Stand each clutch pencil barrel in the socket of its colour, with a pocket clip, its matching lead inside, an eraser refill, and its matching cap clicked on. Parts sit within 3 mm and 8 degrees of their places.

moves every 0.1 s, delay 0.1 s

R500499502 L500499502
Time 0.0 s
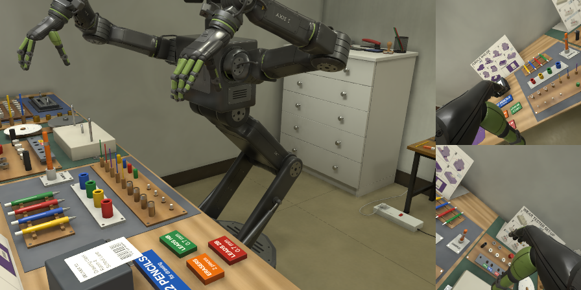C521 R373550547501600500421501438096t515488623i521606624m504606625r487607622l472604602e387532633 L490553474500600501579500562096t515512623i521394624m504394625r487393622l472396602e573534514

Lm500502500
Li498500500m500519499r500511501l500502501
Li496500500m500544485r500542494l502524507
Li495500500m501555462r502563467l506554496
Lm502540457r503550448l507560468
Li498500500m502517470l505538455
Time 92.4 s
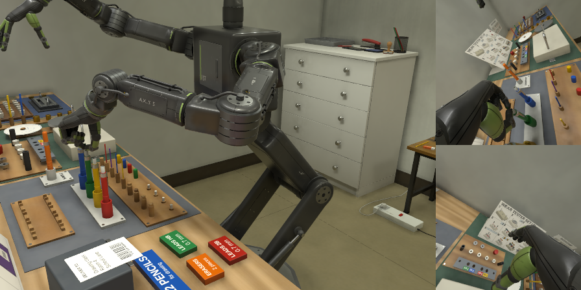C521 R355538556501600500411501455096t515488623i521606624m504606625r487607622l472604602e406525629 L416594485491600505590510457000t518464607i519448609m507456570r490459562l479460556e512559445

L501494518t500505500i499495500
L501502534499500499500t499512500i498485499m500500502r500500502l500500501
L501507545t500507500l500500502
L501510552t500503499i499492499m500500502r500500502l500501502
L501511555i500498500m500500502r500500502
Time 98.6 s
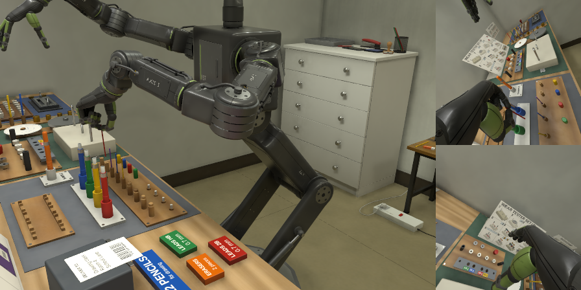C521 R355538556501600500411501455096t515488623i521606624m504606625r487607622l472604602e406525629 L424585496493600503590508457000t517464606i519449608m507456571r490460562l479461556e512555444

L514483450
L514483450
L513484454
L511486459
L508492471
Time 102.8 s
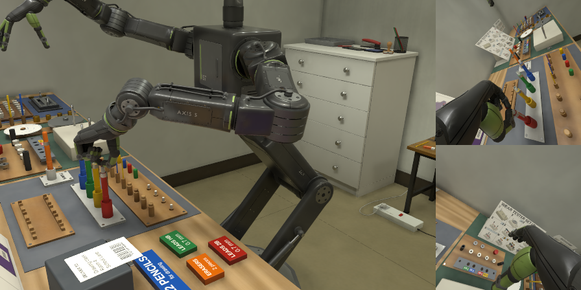C521 R355538556501600500411501455096t515488623i521606624m504606625r487607622l472604602e406524629 L433594461489599506590513458000t517464606i519449608m507456571r490460562l479461556e535556442

L500489504t500503500i500497500
L499493516t500506501i499495500
L498499530499500499500t499512500i498485499m500500502r500500502l500500501
L497504541t500507499l500500502
L496506548499500499500t500502499i499491499m499500502r500500502
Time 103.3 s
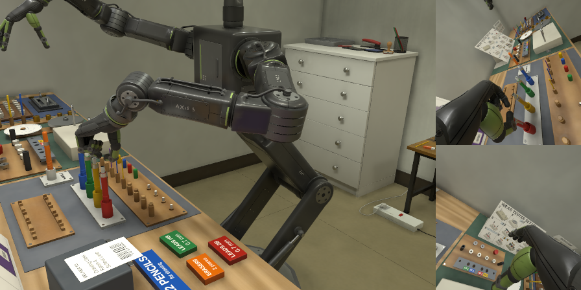C521 R355538556501600500411501455096t515488623i521606624m504606625r487607622l472604602e406524629 L433592467489599505590512458007t517471607i518442608m507456571r490460563l478461557e533556442

L496508551499500498500i500498500m499500502r500500502l500500502e478505502
L496509551e475505503
L496509551499500499500m500500501
L496509549499500499500
L497512543500500498500l501500500
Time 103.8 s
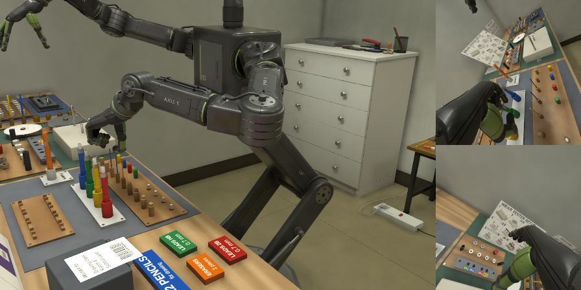C521 R355538557501600500411501455096t515488623i521606624m504606625r487607622l472604602e406525629 L430597493492600504590509457013t517473606i518433608m506457574r490460566l478461559e522559443

L498515532
L499514517
L501512506
L502507500
hold
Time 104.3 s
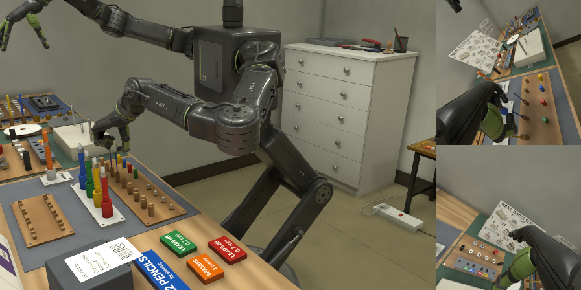C521 R355538557501600500411501455096t515488623i521606624m504606625r487607622l472604602e406525629 L429604507494600504590507457013t517473606i518433608m506457574r490460566l479461559e513565446

hold
hold
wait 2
L501499499
hold
hold
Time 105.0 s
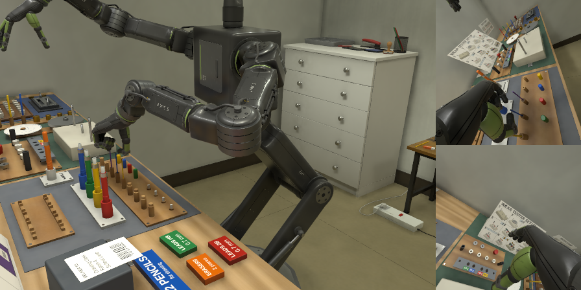C521 R355538557501600500411501455096t515488623i521606624m504606625r487607622l472604602e406525629 L429605507494600504590507457013t517473606i518433608m506457574r490460566l479461559e513565446

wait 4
L500503501t500495500i500505500
L500508501
L501510501i500505500
L501509501i501505500
L500505501t500499500i501505500
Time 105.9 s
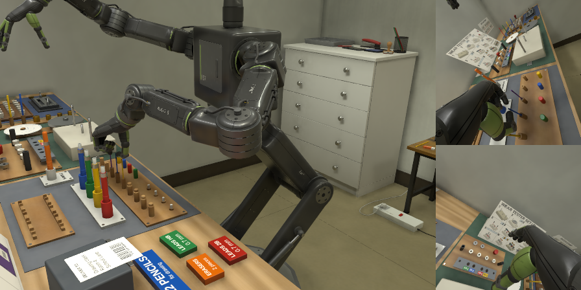C521 R355538557501600500411501455096t515488623i521606624m504606625r487607622l472604602e406525629 L429608507494600504590507457006t517468606i518438608m506457574r490460566l479461559e513567447

Lt500498500i501505500
Lt500497500i500505500
Lt500497500i500505500
Lt500497500i500505499
Lt500497500
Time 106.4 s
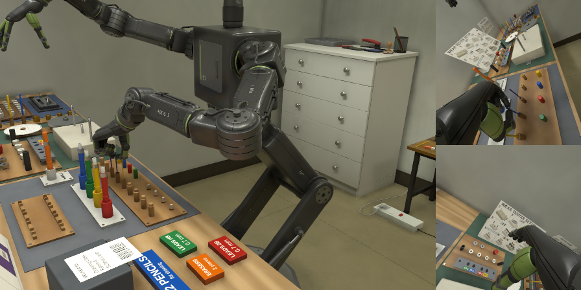C521 R355538557501600500411501455096t515488623i521606624m504606625r487607622l472604602e406525629 L429609507494600504590507457000t517465606i519445608m506457574r490460566l479461559e513567447

Lt500497500
Lt500501499
Lt500501499m500500499r500500499l500500499
Lt500499499i500503499m500500498r500500498l500500498
L501497500m500500497r500500497
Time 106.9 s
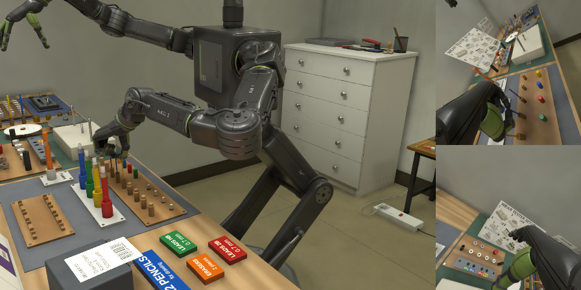C521 R355538557501600500411501455096t515488623i521606624m504606625r487607622l472604602e406525629 L429609507494600504590507457000t517464606i519448608m506457574r490460566l479461559e513567447

L501495500
L501493500l500500499
L501492500
L500491500
L500491501
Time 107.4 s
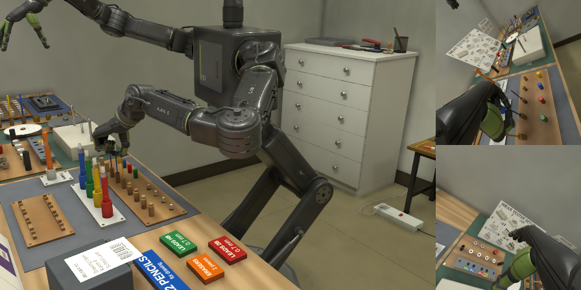C521 R355538557501600500411501455096t515488623i521606624m504606625r487607622l472604602e406525629 L429607507494600504590507457000t517464606i519449608m506457571r490460563l479461557e513567447

L501494501
hold
hold
hold
hold
L501493500
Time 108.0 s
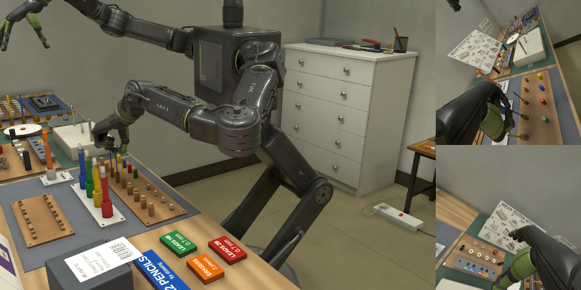C521 R355538557501600500411501455096t515488623i521606624m504606625r487607622l472604602e406525629 L429605507494600504590507457000t517464606i519449608m506457571r490460563l479461557e513566447

L501486500
L501478501
L500473501e494485498
L497465499
L491459496
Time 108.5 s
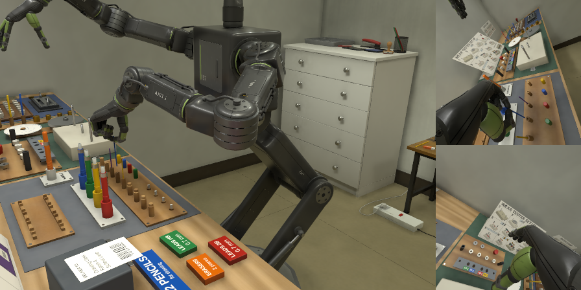C521 R355538557501600500411501455096t515488623i521606624m504606625r487607622l472604602e406525629 L428595507494600503590507457000t517464606i519449608m506457571r490460563l479461557e511562446

L478461491
L466467486
L463472485
L466477486
L475486489
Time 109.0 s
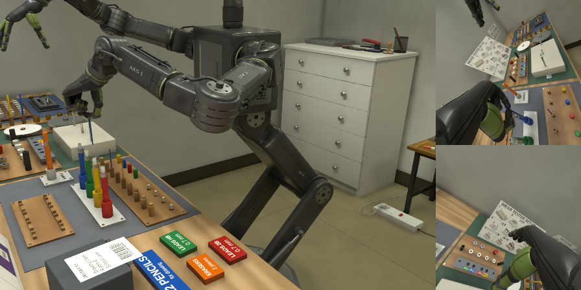C521 R355538557501600500411501455096t515488623i521606624m504606625r487607622l472604602e406525629 L413577500494600504590507457000t517464606i519449608m506457571r490460563l479461557e501553448

L486495493
L495499497
hold
hold
hold
hold
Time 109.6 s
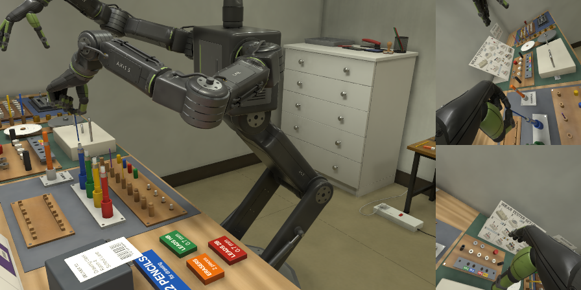C521 R355538557501600500411501455096t515488623i521606624m504606625r487607622l472604602e406525629 L407575498494600503590507457000t517464606i519449608m506457571r490460563l479461557e495552451

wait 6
L502501501
L502504501
L502505500
L502506500
L502507500500500501500
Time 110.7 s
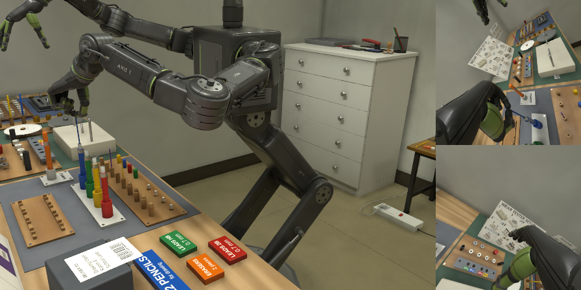C521 R355538557501600500411501455096t515488623i521606624m504606625r487607622l472604602e406525629 L408577498494600503590507457000t517464606i519449608m506457571r490460563l479461557e496553450

L502510500
L502514499501500502500
L502519499
L501524500500500501500e506511499
L500527500e504510500
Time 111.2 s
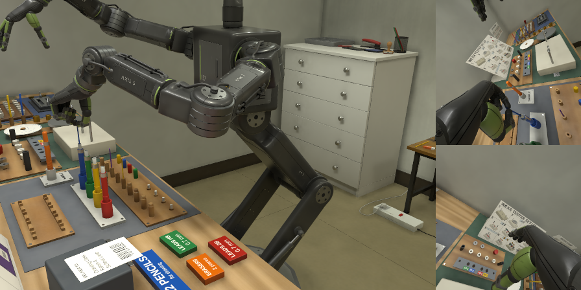C521 R355538557501600500411501455096t515488623i521606624m504606625r487607622l472604602e406525629 L408584498492600504590509457000t517464606i519449608m506457571r490460563l479461557e499557450

L501523500
L501515500
L501507501
hold
L501499500
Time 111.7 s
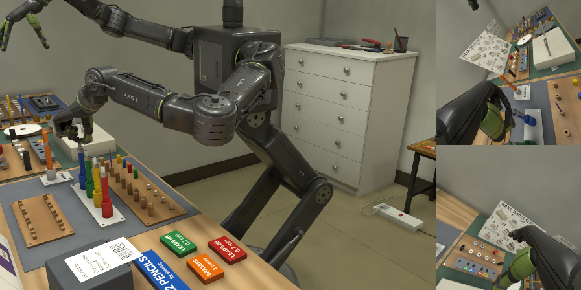C521 R355538557501600500411501455096t515488623i521606624m504606625r487607622l472604602e406525629 L408594498491600504590509457000t517464606i519449608m506457571r490460563l479461557e500561450

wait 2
L501498500t501499500i500501500
L501497500t500499500i500501500
L501492501t500502500i500498500
L504489501t500505500i500496500
L518495501t499510500i498486499m500500501r500500501l500500501
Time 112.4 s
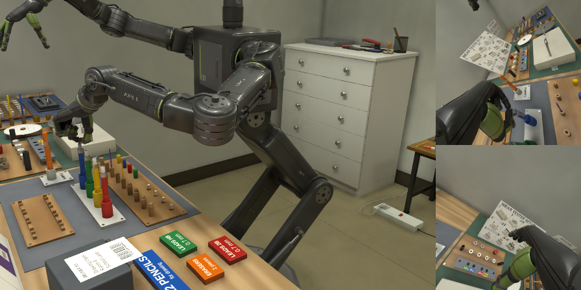C521 R355538557501600500411501455096t515488623i521606624m504606625r487607622l472604602e406525629 L408593497491600504590509457000t517464607i519448608m506457571r490460563l479461557e500560450

L534505500t500509500i498486500m500500502r500500502l500500502
L546512500500500499500t500504500m500500502
L549515500499500498500m500500502r500500502
L544517500m500500502l500500501
L536519501
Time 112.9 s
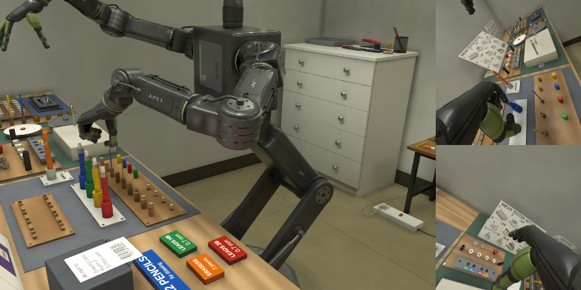C521 R355538557501600500411501455096t515488623i521606624m504606625r487607622l472604602e406525629 L426596498492600503590508457013t517473606i517433608m506457573r490460565l478461559e515561445

L521518501500500499500i500501500
L507515501
L500509500
hold
L501499501
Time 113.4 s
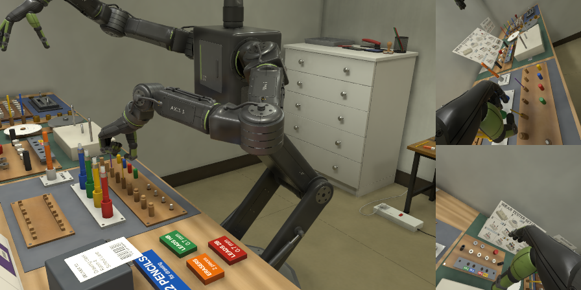C521 R355538556501600500411501455096t515488623i521606624m504606625r487607622l472604602e406525628 L435605498493600503590507458013t517473606i517434608m506457574r490460566l478461559e524564444

hold
hold
hold
hold
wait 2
L500503501t500495500i501505500
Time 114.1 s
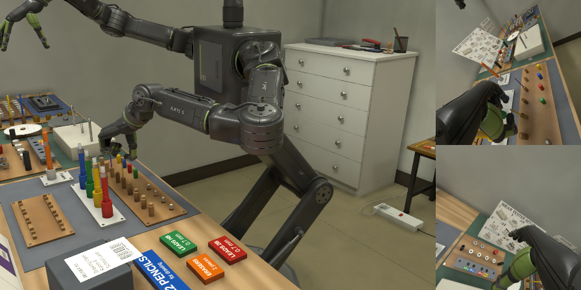C521 R355538557501600500411501455096t515488623i521606624m504606625r487607622l472604602e406525629 L435605498493600503590507457013t517473606i517434608m506457574r490460566l478461559e524564444

L500507501
L500509501i500506500
L500508500t500498500i500506500e500500500
L500505500i500505500
L501501500500500500500t500498500i501506500
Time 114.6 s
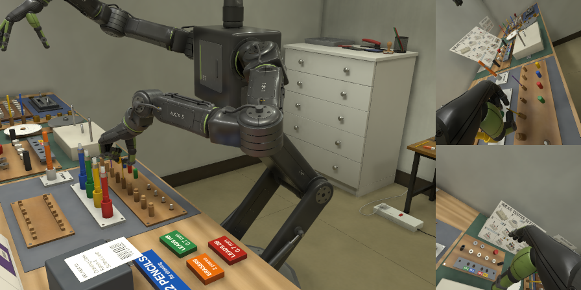C521 R355538556501600500411501455096t515488623i521606624m504606625r487607622l472604602e406525629 L435609498494600503590507457004t517468607i518441608m506457574r490460566l478461559e524565444

Lt500497500i501506500
Lt500496500i501506499
Lt500496500
Lt500496500
Lt500500499i500502499
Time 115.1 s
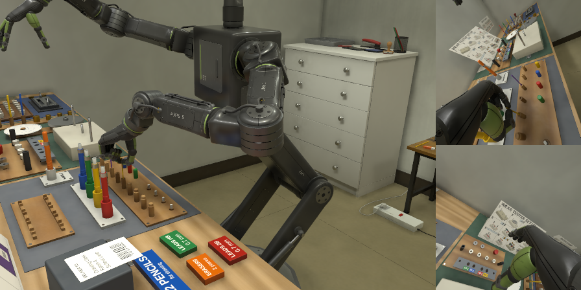C521 R355538557501600500411501455096t515488623i521606624m504606625r487607622l472604602e406525629 L435609498494600503590507457000t517463607i519448608m506457574r490460566l478461559e524564444

Lm500500498r500500499l501500499
Lm500500497r500500498l501500498
Lt501498499i501503499
L500497500m500500498r500500498l500500498
L500495500i500502499
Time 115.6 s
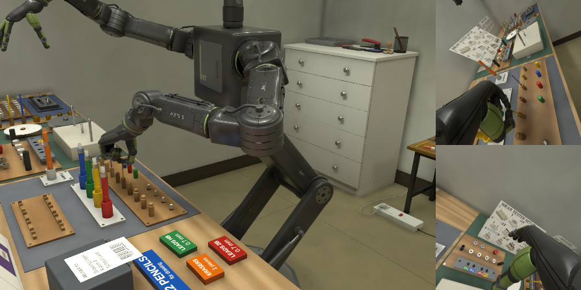C521 R355538557501600500411501455096t515488623i521606624m504606625r487607622l472604602e406525629 L435609498494600503590507457000t517464606i520450608m506457571r491460564l479461557e524564444

L500493501
L501492501
L501491501
L501491500
L501494501
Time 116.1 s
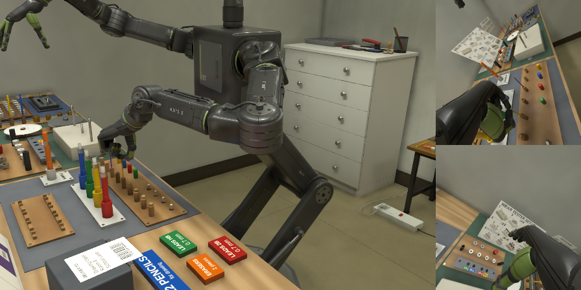C521 R355538557501600500411501455096t515488623i521606624m504606625r487607622l472604602e406525629 L435605498494600503590507457000t518464606i519450608m507457570r491460563l479461556e524563444

hold
hold
hold
hold
L500493500
L501486500
